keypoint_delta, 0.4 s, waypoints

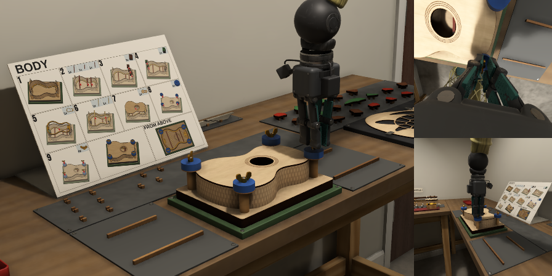R 200 437 1241, -1 100 -1, 80 1 60, 12. Base. Camera 1437, -1 33 94, 100 4 0

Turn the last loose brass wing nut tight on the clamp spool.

R498496500498500498507500501 B500500500
